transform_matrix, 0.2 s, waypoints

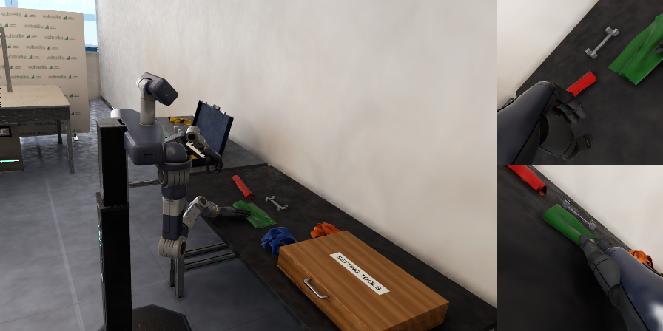R 442 15 817, 39 3 -92, 92 5 39, 30, tips 56 104 74, 27 144 97, 5 154 102, -18 145 97, -40 123 85. L 433 265 1003, 0 0 -100, -99 15 0, 24, tips 15 -27 124, 21 -66 125, 4 -66 125, -13 -67 122, -27 -69 109. Base. Camera -312 -1577 1799, 43 83 -35, 90 -43 8
right matrix: -0.056 0.918 0.392 0.442 0.998 0.048 0.030 0.015 0.009 0.393 -0.919 0.817; gripper: 0.030; thumb: 0.056 0.104 0.074; index: 0.027 0.144 0.097; middle: 0.005 0.154 0.102; ring: -0.018 0.145 0.097; little: -0.040 0.123 0.085
left matrix: -0.154 -0.988 -0.002 0.433 -0.988 0.154 0.000 0.265 0.001 0.002 -1.000 1.003; gripper: 0.024; thumb: 0.015 -0.027 0.124; index: 0.021 -0.066 0.125; middle: 0.004 -0.066 0.125; ring: -0.013 -0.067 0.122; little: -0.027 -0.069 0.109
base: 0.000 0.000 0.000

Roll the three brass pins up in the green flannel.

right matrix: -0.056 0.918 0.392 0.443 0.998 0.048 0.030 0.015 0.008 0.393 -0.920 0.815; thumb: 0.056 0.104 0.075; index: 0.027 0.143 0.097
left matrix: -0.154 -0.988 -0.002 0.433 -0.988 0.154 0.000 0.265 0.000 0.002 -1.000 1.003; gripper: 0.025; thumb: 0.015 -0.027 0.125; index: 0.021 -0.067 0.125; ring: -0.013 -0.066 0.122
